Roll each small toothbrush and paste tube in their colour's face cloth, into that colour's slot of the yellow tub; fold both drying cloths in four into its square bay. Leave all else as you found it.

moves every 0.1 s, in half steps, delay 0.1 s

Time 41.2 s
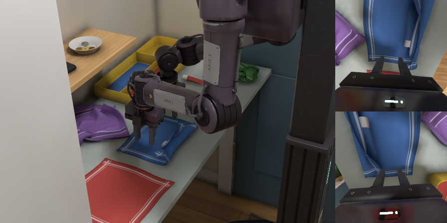C534 R497741606500600499413500549035e585664607 L480739568494600504587508451050e527662489

R514482502 L553496479505500510500
R516482503 L552500480505500510500
R516482503 L542516486504500508500
R516482501 L528528492503500505500
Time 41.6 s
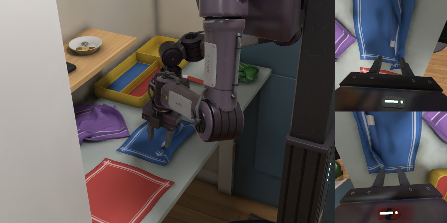C534 R501737607500600500413500549035e589664606 L491739563486599508586516452050e523658476

R510488501 L514530496
L506524500
L496512505
L487502509
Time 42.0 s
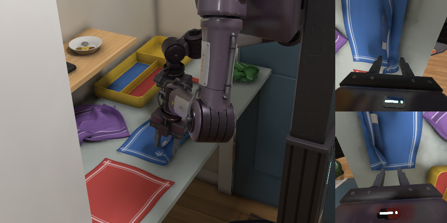C534 R502735607500600499413500549035e591664606 L494745563485598508586517452050e521658477

L479498512
L476496516
L474494515
L472496515
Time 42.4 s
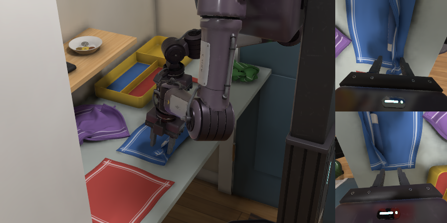C534 R502735607500600499413500549035e591664606 L488744566485598509586517452050e521659480

L472496515
L474498515
L474498515499500497500
L474500515
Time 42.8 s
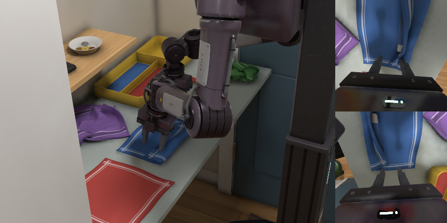C534 R502735607500600499413500549035e591664606 L482744569485599508586517452050e520661486

L477500514499500497500
L479500512
L484500510
L490500505
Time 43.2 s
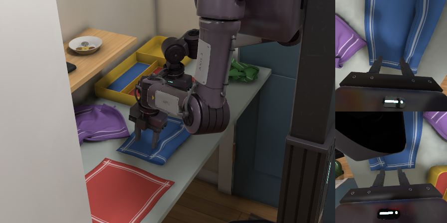C534 R502735607500600499413500549035e591664606 L477744572487599507586515452050e519662491

L497500503501500498500
hold
hold
hold
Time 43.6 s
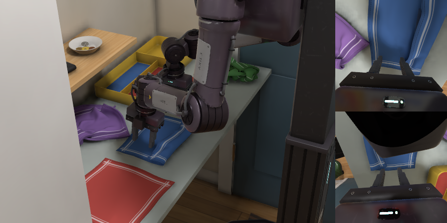C534 R502735607500600499413500549035e591664606 L476744573488599507587514452050e519662492

L501498498
hold
hold
hold
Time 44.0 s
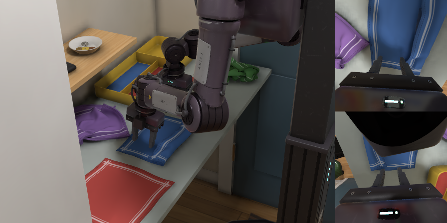C534 R502735607500600499413500549035e591664606 L476744573488599507587514452050e519662492

hold
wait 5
Re490500518
hold
Re482500524
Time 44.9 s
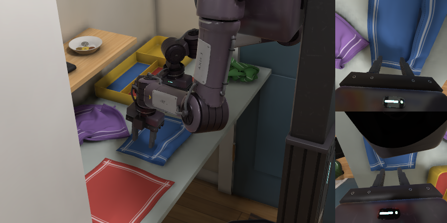C534 R502735607500600500413500549035e590664608 L476744573488599507587514452050e519662492

R501500498500500500500e479500527
Re479498527
Re478496525
R502498501e476496530
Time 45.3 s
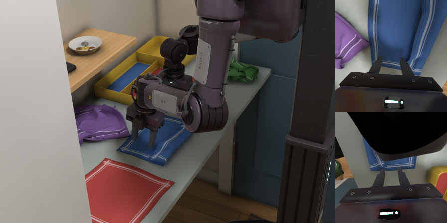C534 R502736607500600500413500549035e586663614 L476744573488599507587514452050e519662492

Re473494534
Re472492537
R502500501500500500540e471490541 L503498499500500500495
R511500505495500503540e493490537 L513492498499500497500
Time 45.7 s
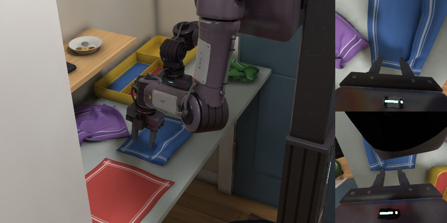C534 R502736607500600500413500549035e580662623 L476744573488599507587514452050e519662492

R521498513486500506540 L529482494495500494500
R534498519477500512540 L545476495494500492500
R542498526472500516540e566482545 L560474495493500489495
R544498528470500516533 L567482500493500489495
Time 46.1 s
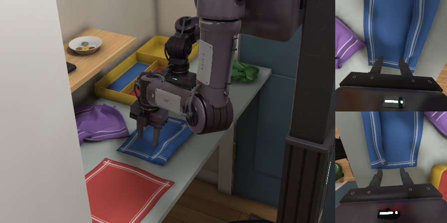C534 R507736610494599488413500549064e590659631 L483741572493600504587508452042e525663492

R538498526472500515500 L562496502494500492495
R530498518477500512500 L547504504498500493495
R521496513484500510500 L533504502497500495495
R513496506492500506500 L521502500499500497495
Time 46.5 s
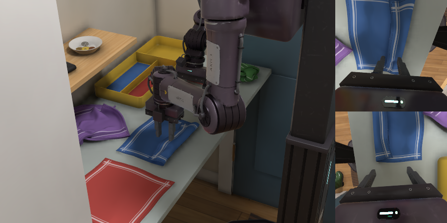C534 R515735616484594469413501549090e601655636 L495740573499600501587501451032e529663492

L509500499501500498495
L503500497500500500495
R501500498500500500500 L501500498500500500495
L501498498500500500495
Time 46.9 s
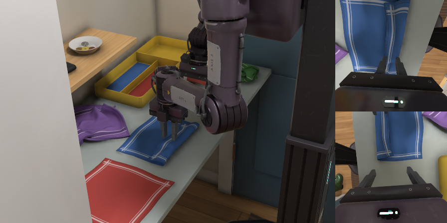C534 R516735616482593467413500549090e602655636 L497740573500600500587500451022e529663492

L501498498500500500495
L501500498500500500495
L501502498500500500496
L500506500
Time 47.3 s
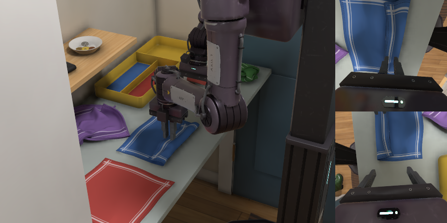C534 R516735616482593467413500549090e602655636 L497740573500600500587500451013e529663492

L498512499
L498514499
L501514498
L501514498
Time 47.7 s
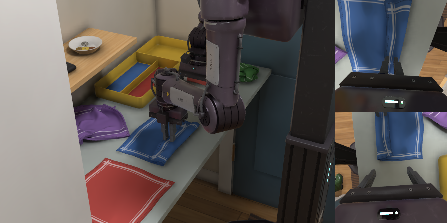C534 R516735616482593467413500549090e602655636 L496743573500600500587500451013e528663493

L501512498
hold
L501504498
hold
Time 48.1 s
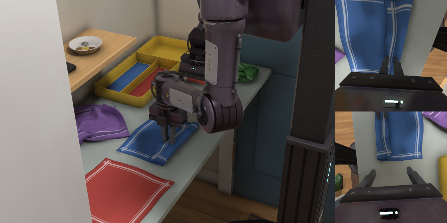C534 R516735616482593467413500549090e602655636 L497744573500600500587500451013e527663493

hold
hold
hold
hold
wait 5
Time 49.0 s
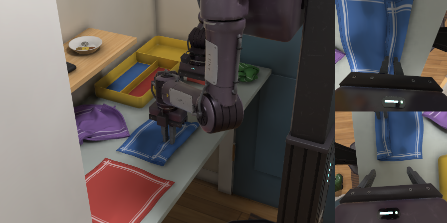C534 R516735616482593467413500549090e602655636 L496744573500600500587500451013e527663493

hold
hold
hold
hold
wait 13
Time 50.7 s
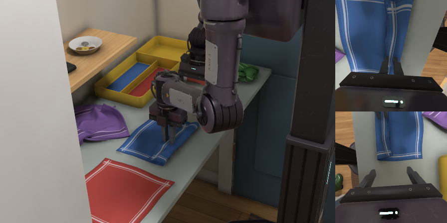C534 R516735616482593467413500549090e602655636 L496744573500600500587500451013e527663493

L493504502
L486504506
L483504507
L483504507
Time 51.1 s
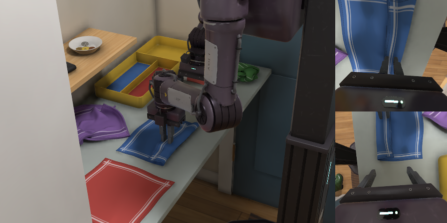C534 R516735616482593467413500549090e602655636 L494744575500600500587500451013e527663495

L483504507
L484504505
L484504505
L484504505
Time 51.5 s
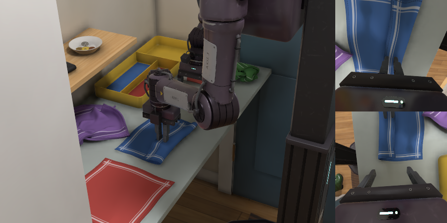C534 R516735616482593467413500549090e602655636 L490744576500600500587500451013e525664498

L489504503
hold
hold
hold
L501490498506504502500
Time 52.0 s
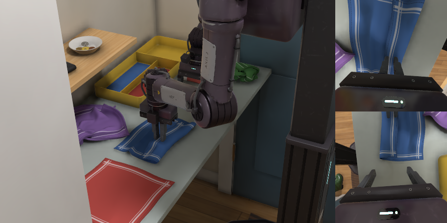C534 R516735616482593467413500549090e602655636 L489744577500600500587500451013e525664499

L500478500511506504500
L501482498508504502500
L501494496502502501500
L501498498
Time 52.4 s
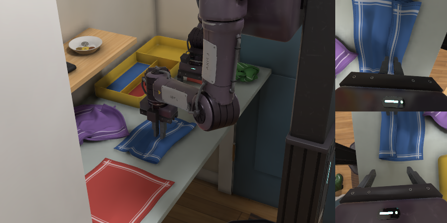C534 R516735616482593467413500549090e602655636 L489741577499600505586504449013e526664496

hold
L500500500502500501540
L503500499504504501540e508500496
L503498497508506502540
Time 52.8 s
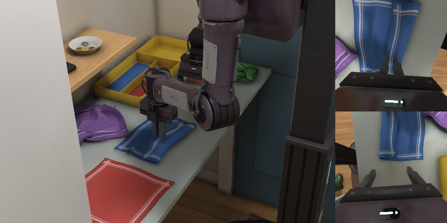C534 R516735616482593467413500549090e602655636 L489741577498600506585505447013e527663496

L503498497510506501540
L503500497510508501533
L503500499510508501500
L503500499510508503500
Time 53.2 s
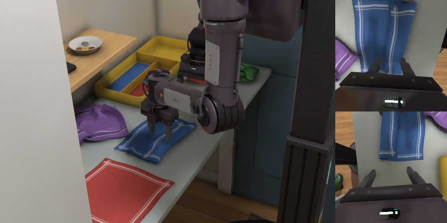C534 R516735616482593467413500549090e602655636 L490741577498599514582509443053e528663492

L503500499510508503500
L503500499510506501500
L503506499
L502516501
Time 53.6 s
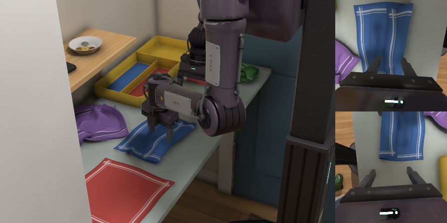C534 R516735616482593467413500549090e602655636 L490742577497598520579514441059e528662489

L499520502
L499518502
L500518500
L503520499
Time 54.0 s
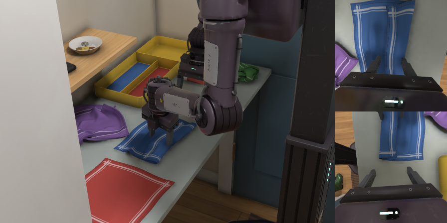C534 R516735616482593467413500549090e602655636 L490745578497598520579514441059e526663491

L503520499
hold
hold
hold
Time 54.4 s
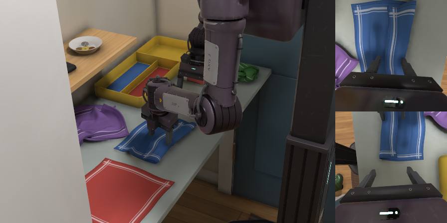C534 R516735616482593467413500549090e602655636 L489746579498598520579514441058e526663492

hold
L505500491497500497500
L503484490494500494500
L499480497
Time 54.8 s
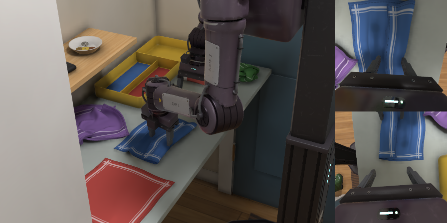C534 R516735616482593467413500549090e602655636 L490744578501599517580509440059e528663493

L501490498500500500500
hold
hold
L503498497500500500519
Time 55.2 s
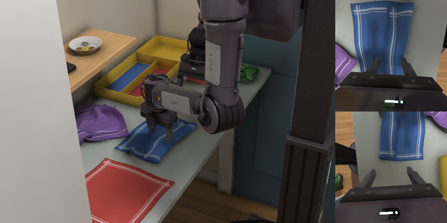C534 R516735616482593467413500549090e602655636 L490743578501599517580509440059e528663493

L506498495
L508500494
L508500494
L508498496
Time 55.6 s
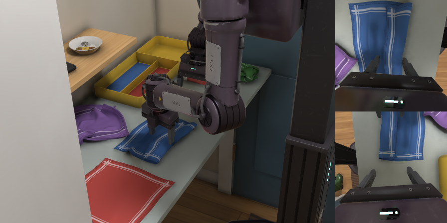C534 R516735616482593467413500549090e602655636 L491743577501599516580509440078e529663492

L508500496
L505508497
L501514498
L498516499
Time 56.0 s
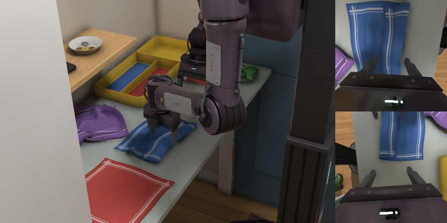C534 R516735616482593467413500549090e602655636 L492745577501599516580509440078e528663492

L500516500
L501516498
L501514498
L501508498
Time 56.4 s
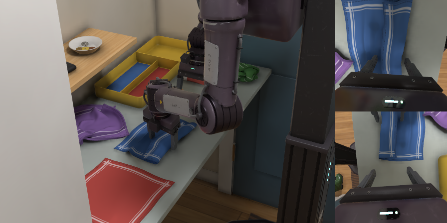C534 R516735616482593467413500549090e602655636 L492749577501599516580509440078e527663492

hold
hold
L501500498500500500497
hold
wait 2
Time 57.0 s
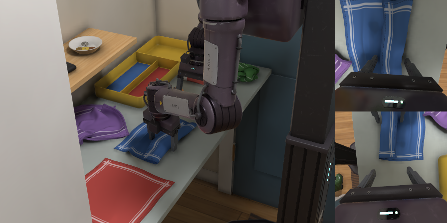C534 R516735616482593467413500549090e602655636 L491749577501599516580509440075e526663493

L502498501500500500497
hold
L501500498500500500497
hold
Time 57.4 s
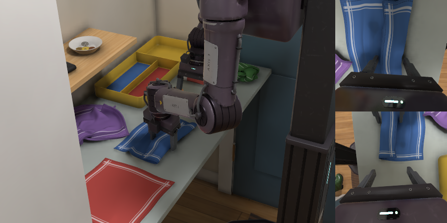C534 R516735616482593467413500549090e602655636 L492749577501599516580509440069e526663493

L501498498502500501497
L501498498
L501500498500500500497
hold
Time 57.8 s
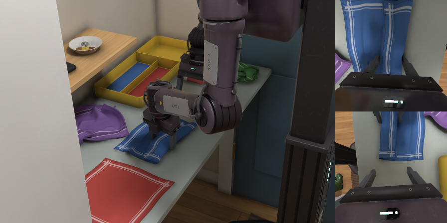C534 R516735616482593467413500549090e602655636 L491749577501599517580509440063e526663493

L501498498500500500497
hold
L503500499500500500497
L503500499
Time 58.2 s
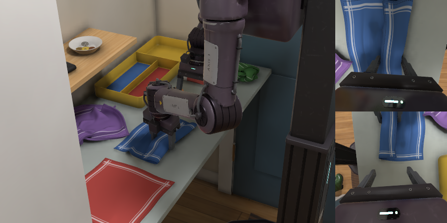C534 R516735616482593467413500549090e602655636 L492749577501599516580509440057e527663493

L501498498500500500497
hold
L501500498500500500497
hold
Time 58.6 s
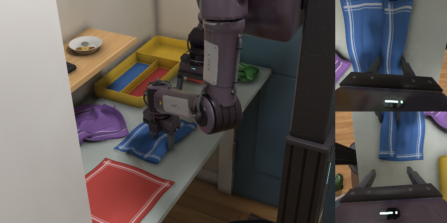C534 R516735616482593467413500549090e602655636 L492749577501599516580509440051e527663493

L501498498500500500497
hold
L503500499500500500497
hold
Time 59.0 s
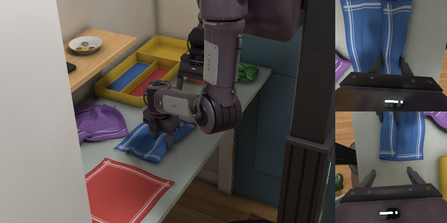C534 R516735616482593467413500549090e602655636 L492749577501599516580509440045e527663493

L500498500502500501497
hold
L501500498500500500497
hold
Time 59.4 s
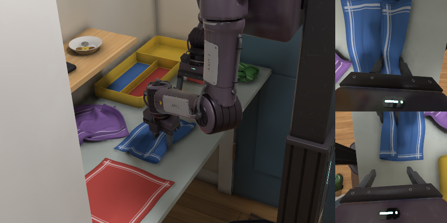C534 R516735616482593467413500549090e602655636 L492749577501599517580509440041e527663493

L501500498500500500497
hold
hold
hold
